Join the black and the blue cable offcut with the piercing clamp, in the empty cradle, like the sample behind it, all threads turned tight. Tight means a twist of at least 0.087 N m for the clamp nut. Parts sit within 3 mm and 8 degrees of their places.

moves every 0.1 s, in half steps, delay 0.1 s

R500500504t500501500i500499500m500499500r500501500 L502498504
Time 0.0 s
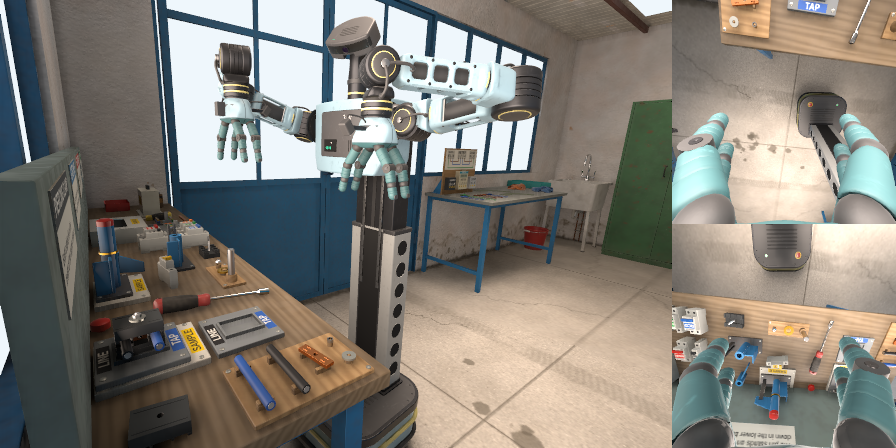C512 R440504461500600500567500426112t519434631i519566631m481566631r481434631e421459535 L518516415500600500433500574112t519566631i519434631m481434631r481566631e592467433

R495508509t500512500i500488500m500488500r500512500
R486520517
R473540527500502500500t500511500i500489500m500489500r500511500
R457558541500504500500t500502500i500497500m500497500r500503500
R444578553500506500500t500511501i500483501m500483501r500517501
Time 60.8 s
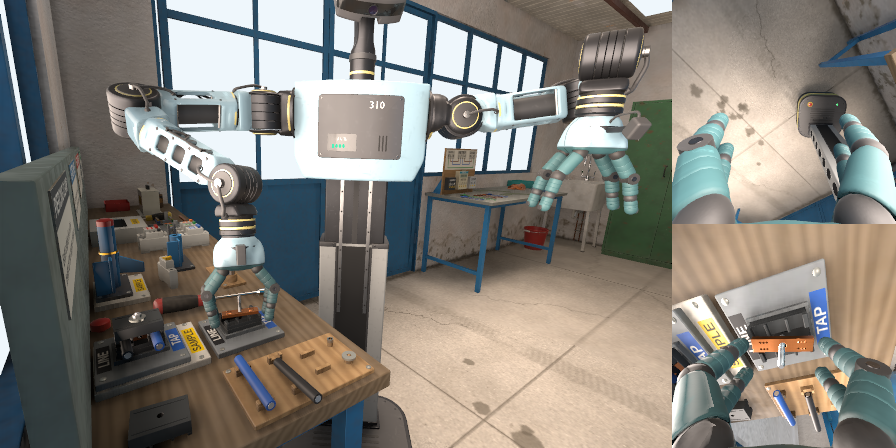C512 R461568381506598483594500534071t519456631i519544631m481544631r481456631e398482427 L600516383500600500400500506112t519566631i519434631m481434631r481566631e640467448

R499500503t500512500i500489500m500489500r500512500
Rt500499500i500498500m500489500r500511500
Rt500503499i500493499m500496499r500503499
Rt500509499i500485498m500491498r500508498
Rt500514498i500480497m500488497r500512497
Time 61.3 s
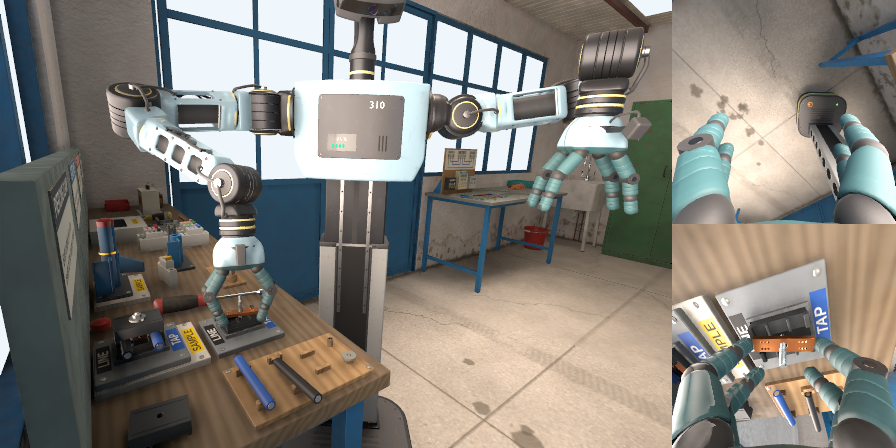C512 R461568381506598483594500534060t518462631i519538631m481531631r481470631e398482427 L600516383500600500400500506112t519566631i519434631m481434631r481566631e640467448

hold
Rt500517497i500478496m500489497r500512497
Rt500517498r500507498
Rm500496499r500504499
hold
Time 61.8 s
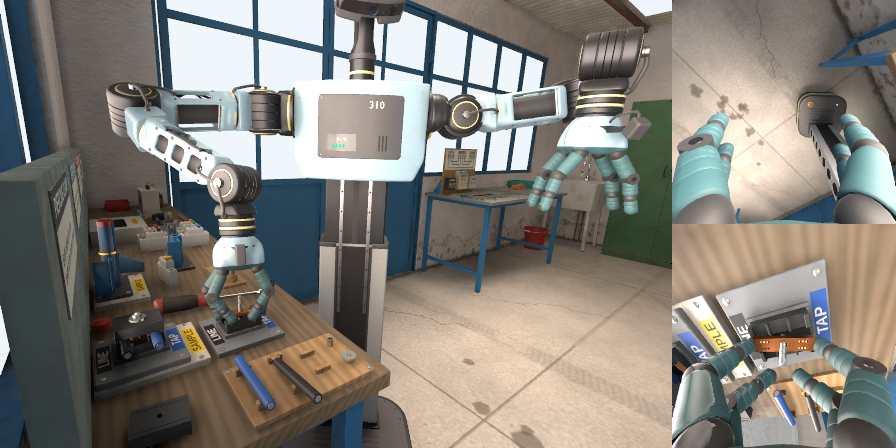C512 R461568381506598484594500534057t518464631i519537631m481516627r481484627e398482427 L599516383500600500400500506112t519566631i519434631m481434631r481566631e640467448

hold
R499500503500498500500
R500498504502494499500
R502498504502484499500e504490494
R502498504504474500500
R504498505505468502500
R504498505507466501500
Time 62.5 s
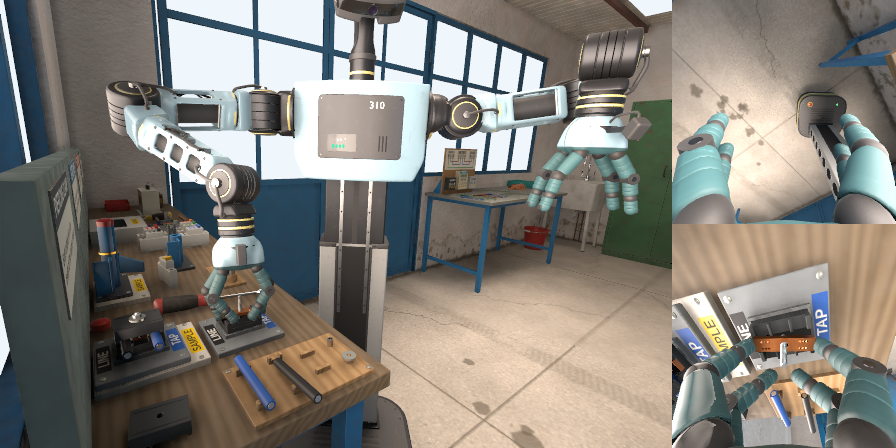C512 R461567381507599485591500540056t518465631i519537631m481516627r481485627e398481427 L599516383500600500400500506112t519566631i519434631m481434631r481566631e640467448

R503500503505472502500
R503500503504480500500
hold
R501498502
R501498502500498500500
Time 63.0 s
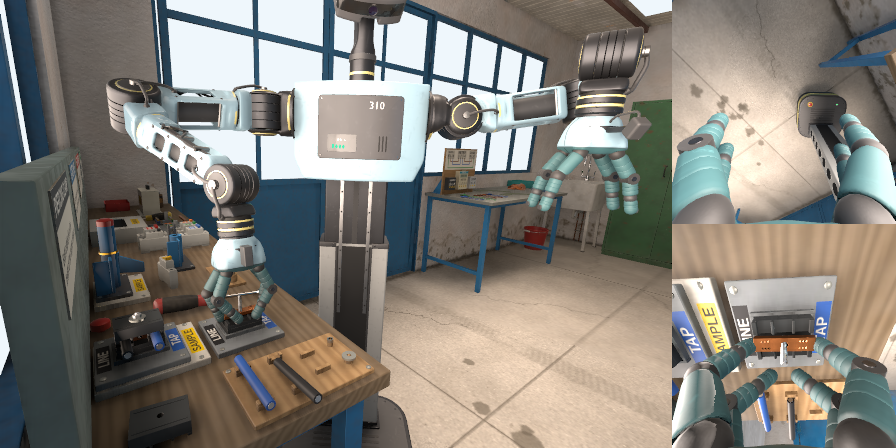C512 R462568381508599490583499556056t518465631i519537631m481516627r481485627e399480425 L599516383500600500400500506112t519566631i519434631m481434631r481566631e640467448

hold
hold
R499498503501496502500
R501500502503494503500
hold
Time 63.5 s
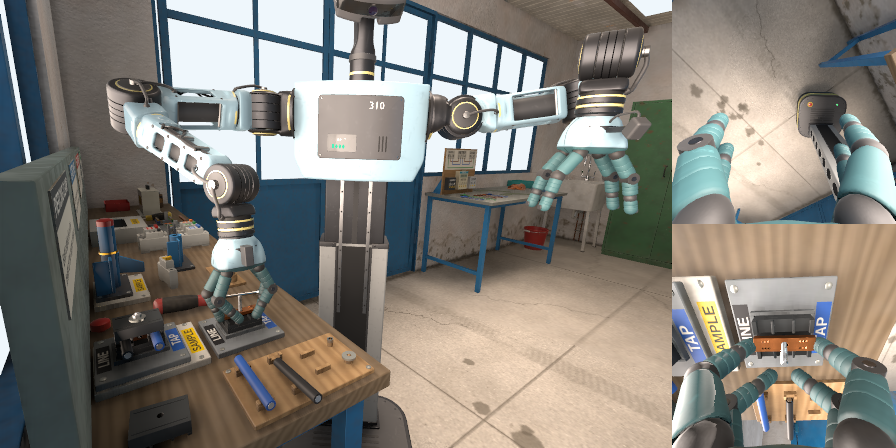C512 R462568381508599490582499557056t518465631i519537631m481516627r481485627e399480425 L599516383500600500400500506112t519566631i519434631m481434631r481566631e640467448

R501502502
R499506503
R499508503
R499510503
R499510503
